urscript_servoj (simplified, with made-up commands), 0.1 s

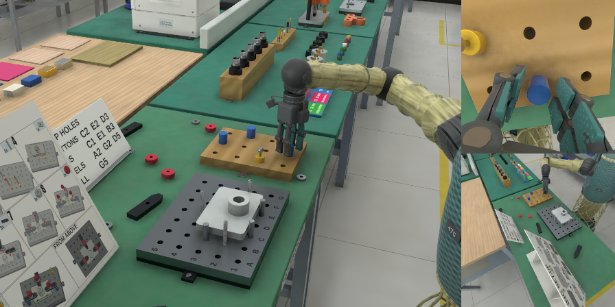R joints 147 99 48 131 -86 -107 -92, 455 -502 62, 0 -1 -100, -79 -61 1, 45. Torso joints 583. Base. Camera 842 889 815, -13 -87 -48, -99 13 3
servoj([2.5626, 1.7276, 0.8410, 2.2892, -1.5068, -1.8591, -1.6041])
rq_move(153)
set_torso([0.583])
set_base([0.000, 0.000, 0.0000])

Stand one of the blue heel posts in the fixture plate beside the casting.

servoj([2.5542, 1.7272, 0.8463, 2.2901, -1.5079, -1.8549, -1.6039])
set_base([0.000, 0.000, -0.0003])
